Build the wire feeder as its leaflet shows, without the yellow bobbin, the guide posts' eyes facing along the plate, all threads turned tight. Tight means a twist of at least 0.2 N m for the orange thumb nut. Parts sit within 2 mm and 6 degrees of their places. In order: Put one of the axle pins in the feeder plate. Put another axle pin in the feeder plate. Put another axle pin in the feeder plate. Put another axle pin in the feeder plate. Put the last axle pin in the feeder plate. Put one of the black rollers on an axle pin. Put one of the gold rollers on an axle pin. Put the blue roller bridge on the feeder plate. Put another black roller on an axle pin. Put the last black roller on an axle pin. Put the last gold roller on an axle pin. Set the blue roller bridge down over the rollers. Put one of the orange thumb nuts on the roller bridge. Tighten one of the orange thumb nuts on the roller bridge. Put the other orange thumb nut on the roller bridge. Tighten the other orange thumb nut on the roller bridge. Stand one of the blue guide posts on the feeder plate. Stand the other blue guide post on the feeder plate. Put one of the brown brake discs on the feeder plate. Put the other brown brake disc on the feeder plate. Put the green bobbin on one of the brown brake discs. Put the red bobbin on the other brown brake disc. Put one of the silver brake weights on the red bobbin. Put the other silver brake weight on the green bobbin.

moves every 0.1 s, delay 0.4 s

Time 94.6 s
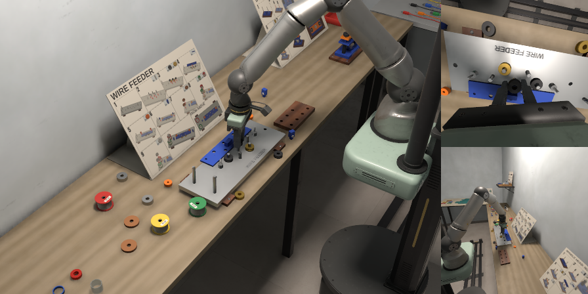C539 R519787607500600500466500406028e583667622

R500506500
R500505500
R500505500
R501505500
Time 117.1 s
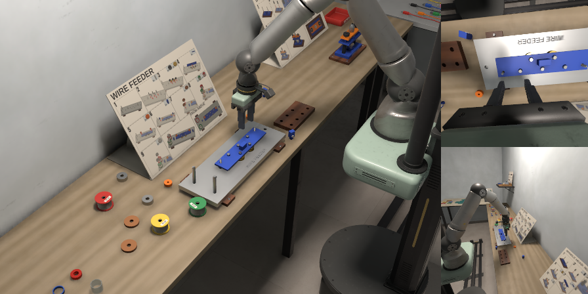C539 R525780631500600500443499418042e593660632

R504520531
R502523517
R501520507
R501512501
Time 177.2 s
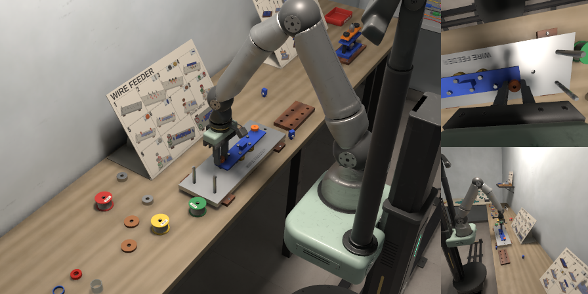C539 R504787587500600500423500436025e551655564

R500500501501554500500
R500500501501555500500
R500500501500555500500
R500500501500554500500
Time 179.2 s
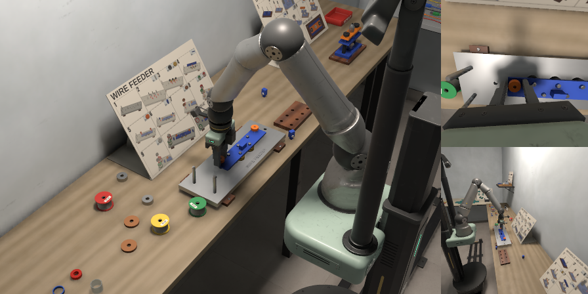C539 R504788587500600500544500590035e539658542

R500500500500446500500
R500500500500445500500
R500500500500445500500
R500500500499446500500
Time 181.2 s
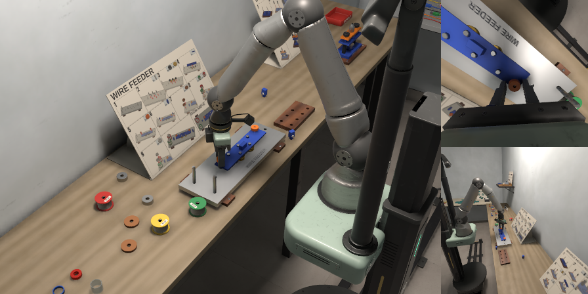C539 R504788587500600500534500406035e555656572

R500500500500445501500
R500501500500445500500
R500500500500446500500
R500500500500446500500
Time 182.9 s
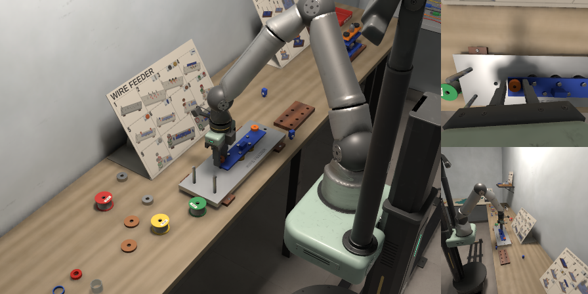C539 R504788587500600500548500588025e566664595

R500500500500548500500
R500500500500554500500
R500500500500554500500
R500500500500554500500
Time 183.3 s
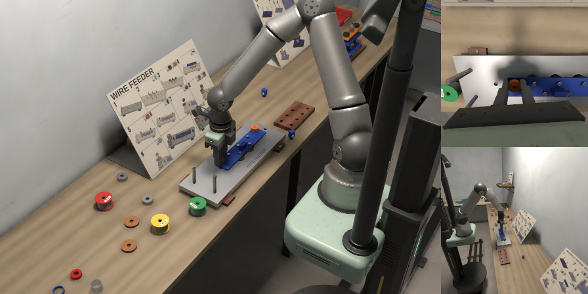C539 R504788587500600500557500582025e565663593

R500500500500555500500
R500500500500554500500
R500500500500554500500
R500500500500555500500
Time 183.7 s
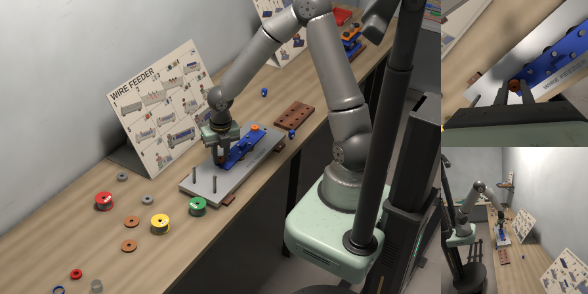C539 R504788587500600500599500515025e561659584

R499500500500555500500
R499500500500554500500
R499500500500554500500
R499500500500554500500
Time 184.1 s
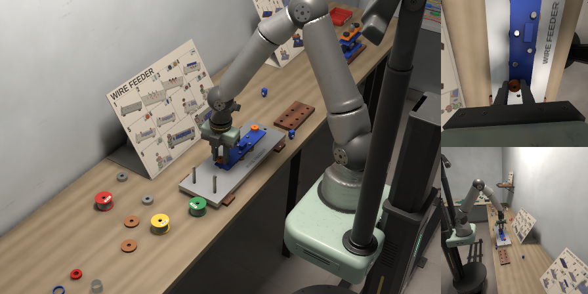C539 R504788587500600500577500437025e557657577

R499500500500554500500
R499500500500555500500
R499500500500555500500
R499500500500554500500
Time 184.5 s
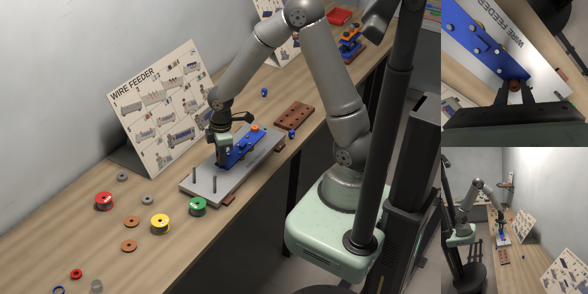C539 R504788587500600500505500400025e554656570

R499500501500554500500
R499500501500554500500
R500500501500554500500
R500500501500555500500
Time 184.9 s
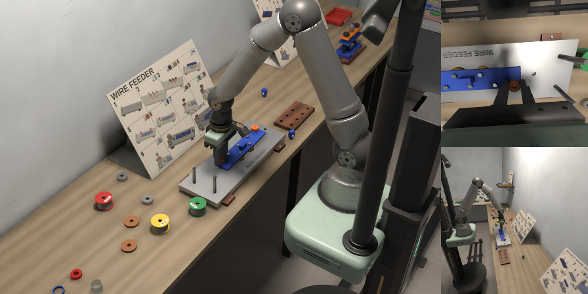C539 R504788587500600500429500429025e551655564

R500500501500555500500
R500500501500554499500
R500501501500554499500
R500501501500555500500
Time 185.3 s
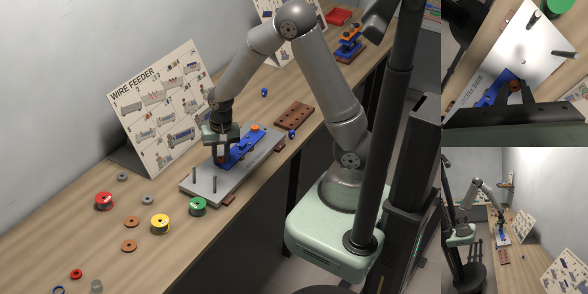C539 R504788587500600500400500504025e547655557

R500501501500555500500
R500501500500554499500
R500501500500554499500e492504486
R500501500500554499500
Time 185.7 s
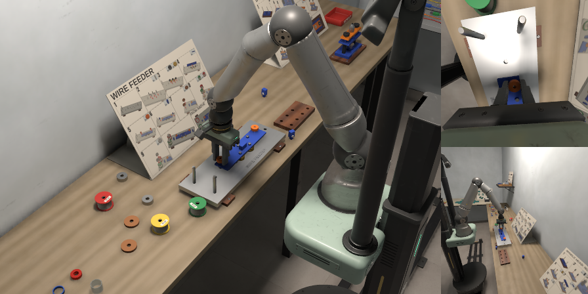C539 R504788587500600500436500577025e544656551

R500501500500546500500
R500500500500524500500
R500500500500507500500
hold
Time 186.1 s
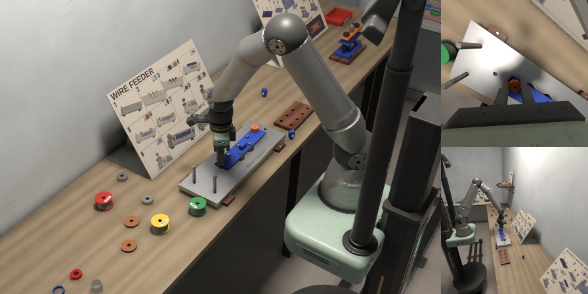C539 R504788587500600500514500599025e540658545

hold
R500500500500499500510
hold
R500500500500500500500
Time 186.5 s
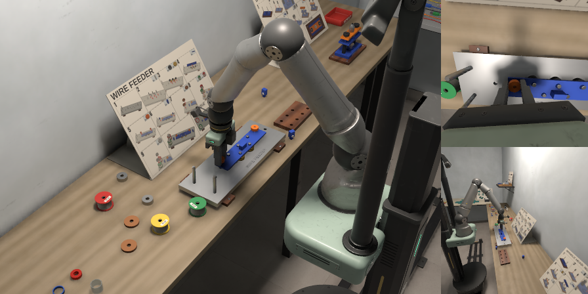C539 R504788587500600500545500589025e539659543

hold
R500501500500491500500
R500501500500470500500
R500500500500453500500
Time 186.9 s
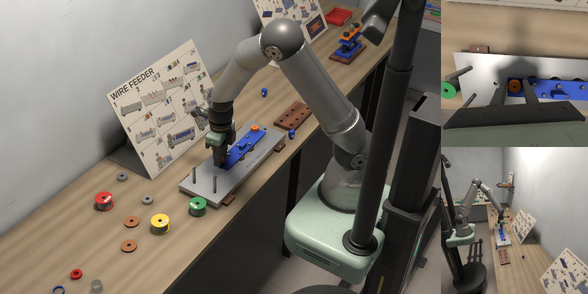C539 R503788587500600500544500590035e539659543

R500499500500446500500
R500500500500446500500
R500500500500446500500
R500500500500446500500
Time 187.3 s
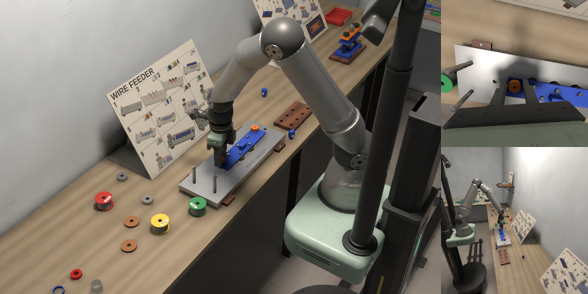C539 R504788587500600500515500599035e541658546

R500500500500445500500
R500500500500445500500
R500500500500446500500
R500500500500446500500
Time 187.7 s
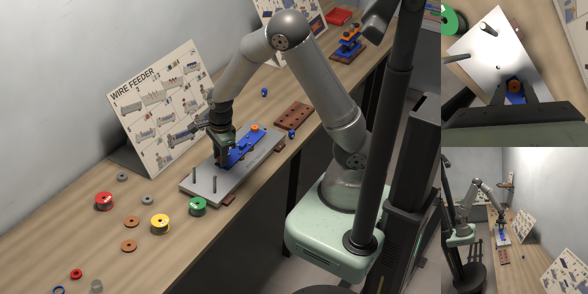C539 R503788587500600500438500578035e545656553

R500500500500446500500
R501500500500446500500
R500500500500446499500
R500500500500446499500
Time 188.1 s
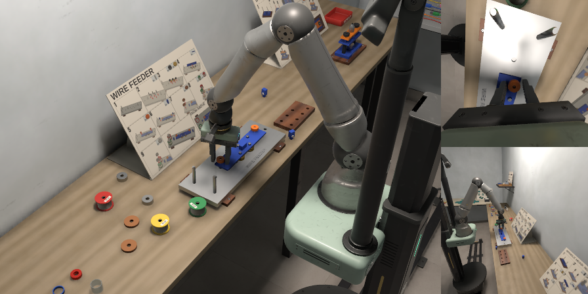C539 R503788587500600500400500506035e548655559

R500500500499445500500
R500500500499445500500
R500500500500446500500
R500500500500446500500
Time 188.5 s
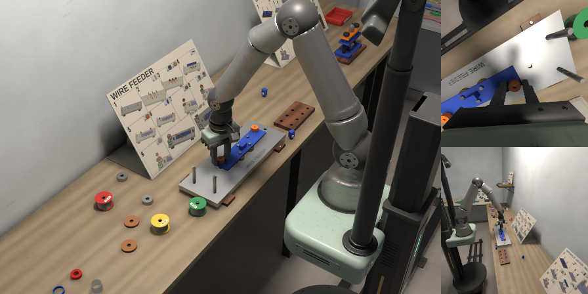C539 R503788587500600500428501431035e551655565

R500500500500446500500
R500500500500446500500
R500500500500446500500e509503519
R500500500500445500500
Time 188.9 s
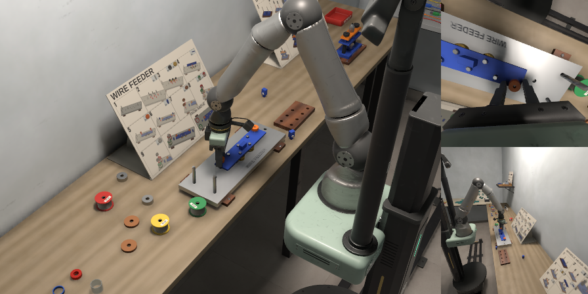C539 R504788587500600500503500400035e554656571

R500500500500445500500
R500500500500446500500
R500501500500446500500
R500500500500446500500
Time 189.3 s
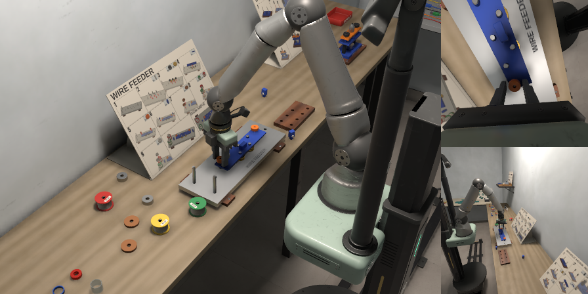C539 R504788587500600500576500435035e558657579

R501500500499446500500
R500500500499446500500
R500501500500446500500
R500500500500454500500
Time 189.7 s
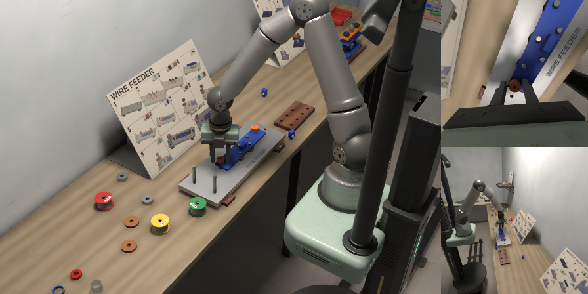C539 R503788587500600500599500513035e561660586

R500500500500475500500
hold
hold
hold
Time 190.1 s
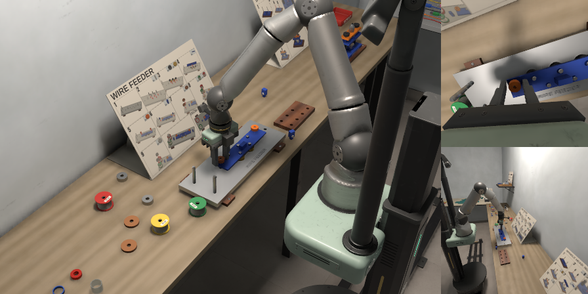C539 R504788587500600500559500581035e566664594

R500500500500500500466
hold
R500500500
hold
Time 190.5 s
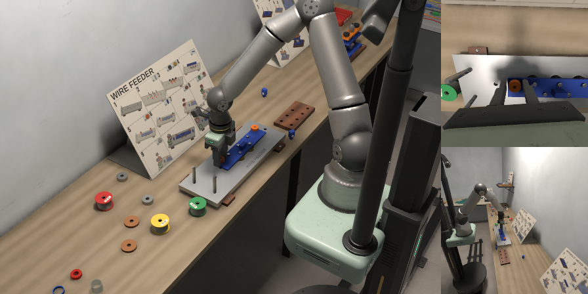C539 R504788587500600500548500588035e566664595

R500500500500509500500
R500500500500530500500
R500500500500548500500
R500500500500554500500
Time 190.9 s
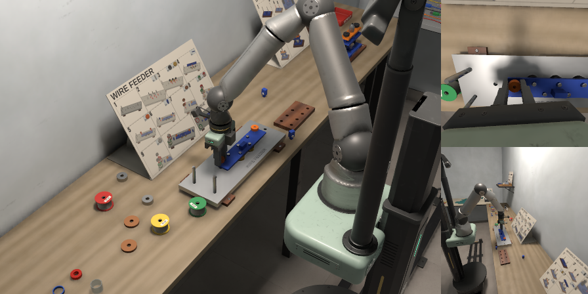C539 R504788587500600500548500588024e566664595

R500500500500554500500
R500500500500554500500
R500500500500554500500
R500500500501555500500
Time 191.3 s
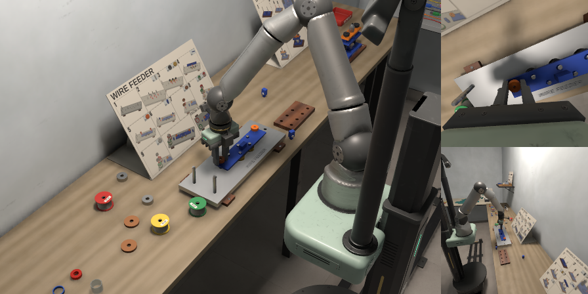C539 R504788587500600500590500544024e563661589

R500500500501555500500
R500500500500554500500
R500500500500554500500
R500500500500554500500
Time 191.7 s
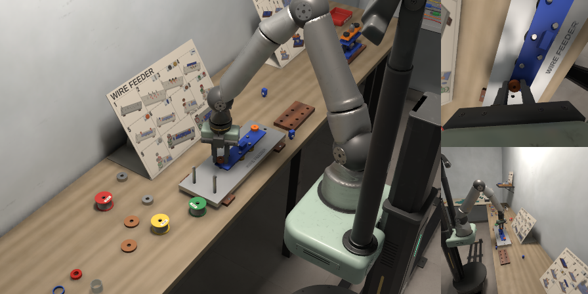C539 R504788587500600500593500463024e559658580

R499500500500555500500
R499500500500555500500
R499500500500554500500
R499500500500554500500
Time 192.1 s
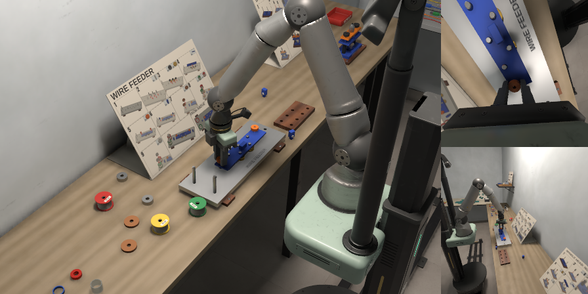C539 R504788587500600500536500407024e555656573

R499500500500554500500
R499500500500555500500
R499500500500555500500
R500500500500554500500
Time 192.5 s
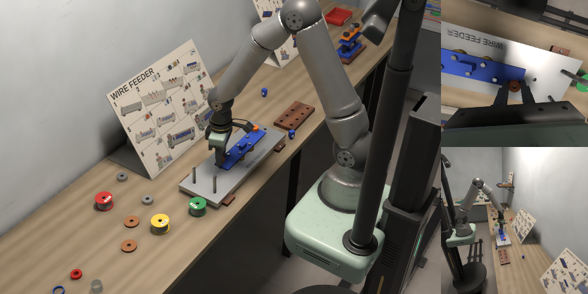C539 R504788587500600500455500411024e552655567

R500500501500554500500
R500500501500554500500
R500500500500554500500
R500500500500555500500
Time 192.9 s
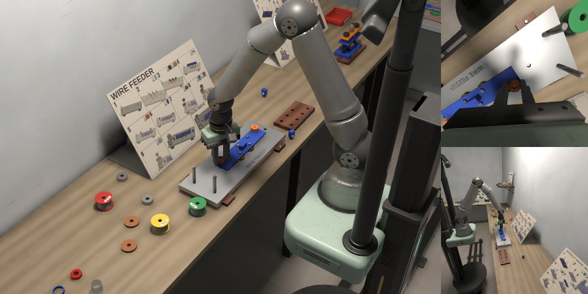C539 R504788587500600500404500474024e549655560

R500500500500555500500
R500500501500554500500e493503488
R500500500500554500500
R500500500500555500500
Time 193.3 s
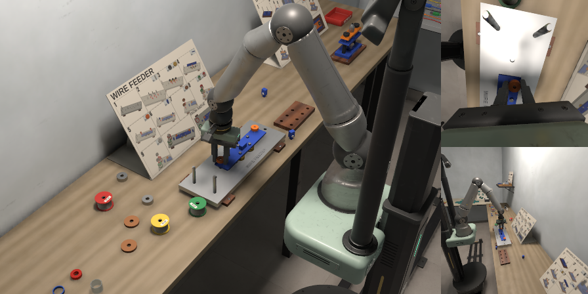C539 R504788587500600500416500553024e545656554

R500500500500555500500
R500500500500554500500
R500500500500545500500
R500500500500524500500
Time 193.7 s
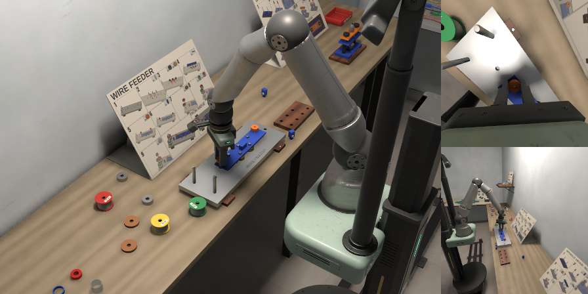C539 R504788587500600500483500598024e542657548

R500500500500507500500
hold
hold
R500500500500500500511
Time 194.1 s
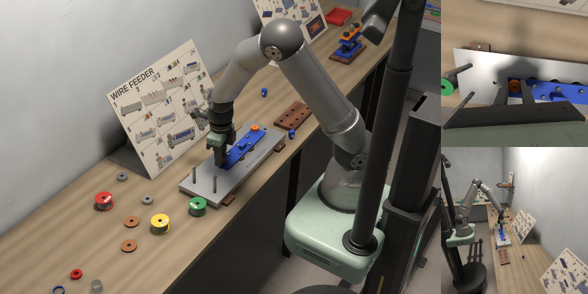C539 R504788587500600500543500590024e539659542

hold
hold
hold
R500500500500491500500
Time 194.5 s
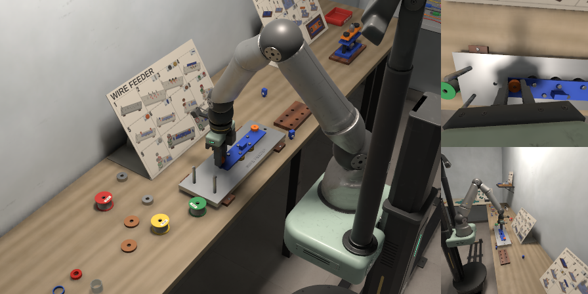C539 R504788587500600500545500590036e539659542

R500500500500470500500
R500500500500453500500
R500500500500446500500
R500500500500445499500
R500500500500446500500
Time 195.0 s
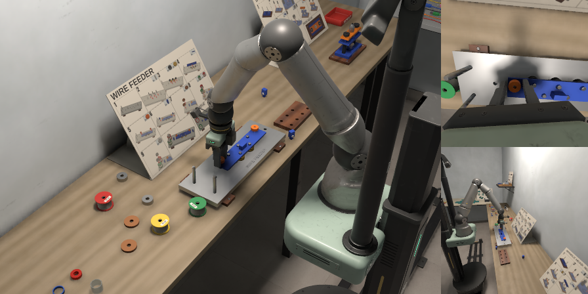C539 R504788587500600500534500594035e540658544

R500500500500446500500
R501500500500446500500
R500500500500445500500
R500500500499445500500
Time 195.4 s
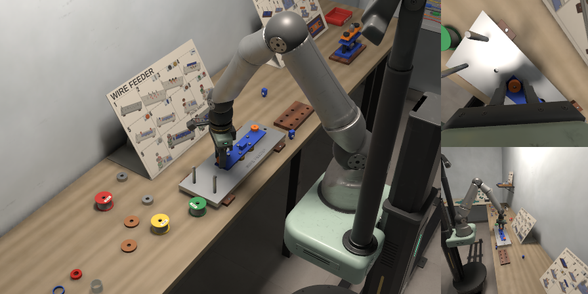C539 R503788587500600500455500589035e543657551

R500500500500446500500
R500500500500446500500
R500500500500446500500
R500500501500446500500
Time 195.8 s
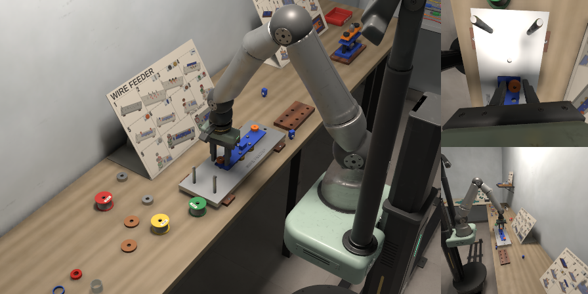C539 R504788587500600500404500526035e547656557

R500500500500445499500
R500500500500446499500
R500500500500446500500
R500500500500446500500e510501518
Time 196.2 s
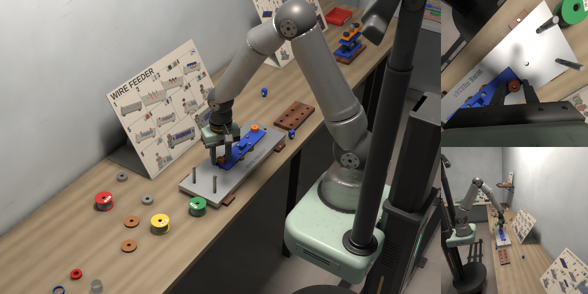C539 R504788587500600500415500447035e550655563

R500500500500446500500
R500500500499445500500
R500500499499445500500
R500500500500446500500
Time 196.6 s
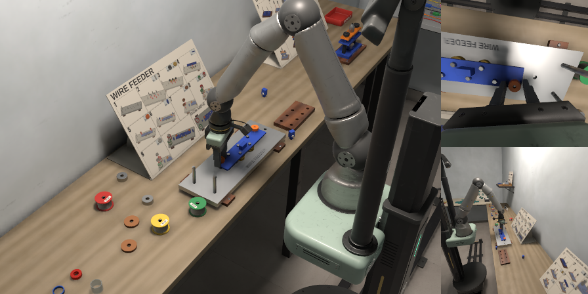C539 R504788587500600500482500402035e553656570

R500500500500446500500
R500500500500446500500
R500501501500446500500
R500500500500446500500
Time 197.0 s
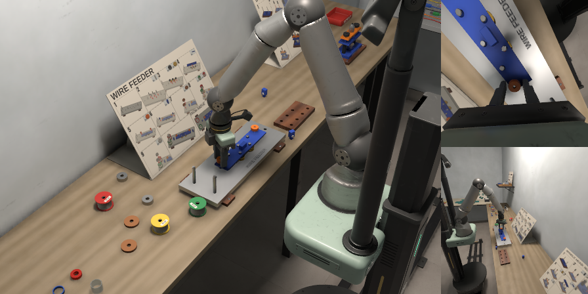C539 R504788587500600500561500421035e557657577

R500500500500445500500
R500500500500446500500
R500500500499446500500
R500500500499445500500
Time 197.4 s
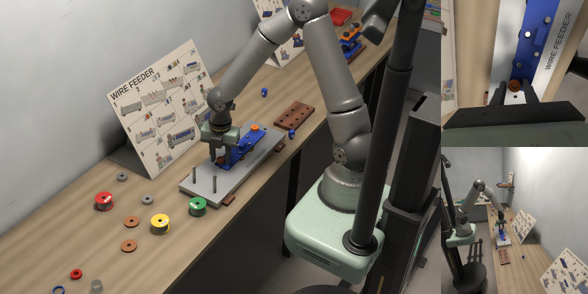C539 R504788587500600500600500492035e561660585

R500501500500454500500
R500500500500476501500
hold
R501500500500500500500
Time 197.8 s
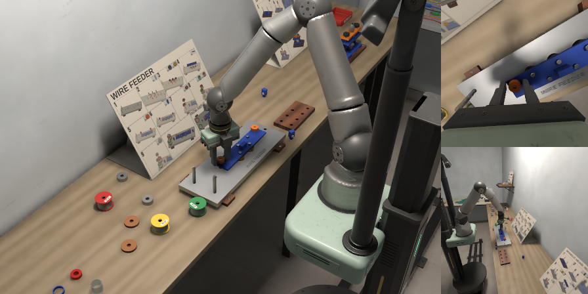C539 R504788587501600500573500568035e565663593

hold
R500500500500500500465
R500500500
hold
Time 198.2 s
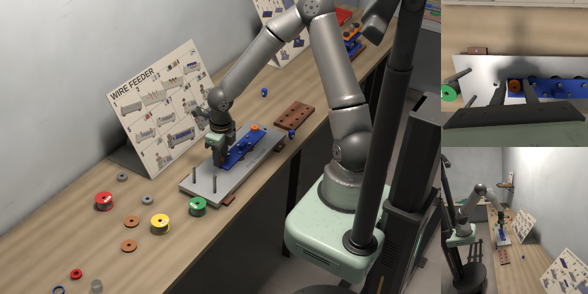C539 R504788587500600500548500588035e566665595

hold
R500500500500508500500
R500500500500528500500
R500500500500545500500
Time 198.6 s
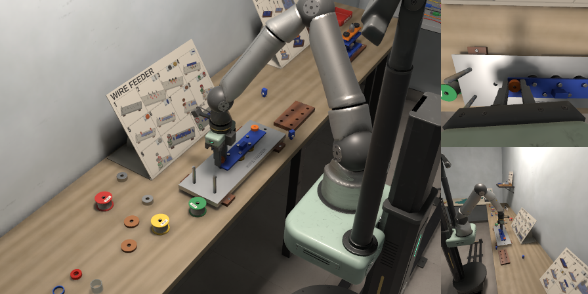C539 R504788587500600500548500588024e566664595

R500500500500551500500
R500500500500551500500
R500500500500551500500
R500500500500551500500
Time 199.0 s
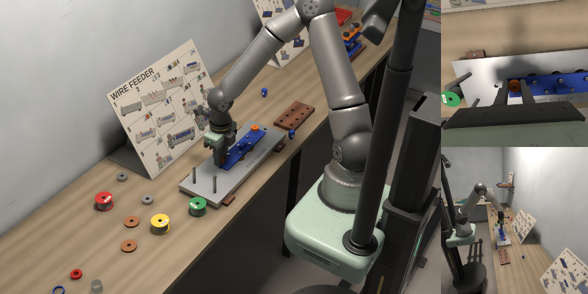C539 R504788587500600500571500571024e564662591

R500500500500550500500
R500500500500545500500
R500500500500533500500
R500500500500522500500
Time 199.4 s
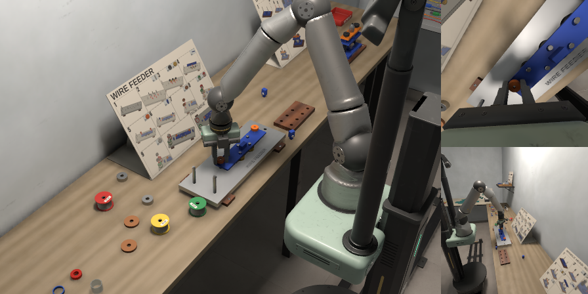C539 R504788587500600500600500500024e560659583

R500500500500517500500
R500500500500516500500
R500500500500516500500
R500500500500522500500
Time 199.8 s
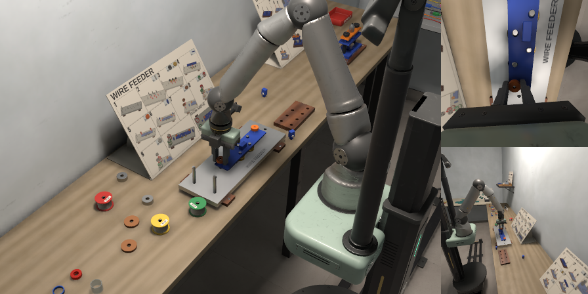C539 R504788587500600500583500444024e558657578

R500500500500536499500
R500501500500547500500
R500501500500550500500
R500501500500550500500
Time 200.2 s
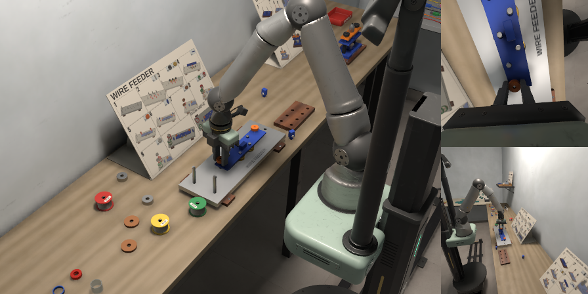C539 R504788587500600500566500425024e557657576

R500501500500551500500
R500501500500551500500
R500501500500551500500
R500501500500551500500
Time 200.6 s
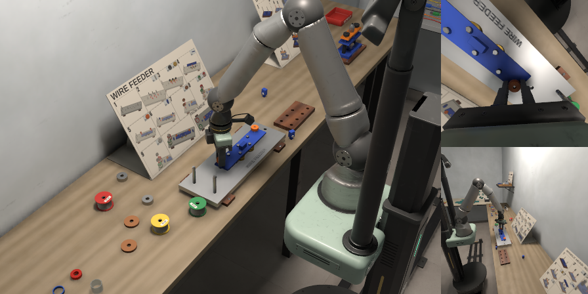C539 R504788587500600500502500400024e553656570

R500501500500551500500
R500501500500545500500
R500501500500529500500
R500500500500497500500
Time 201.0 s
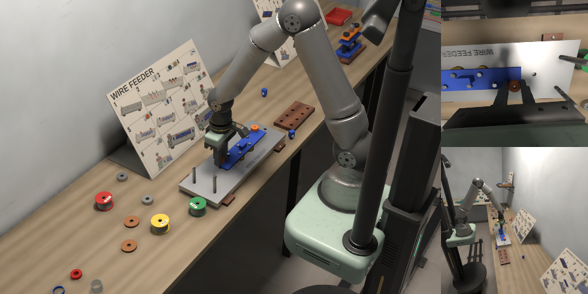C539 R504788587500600500431500427024e550656564

hold
hold
hold
hold
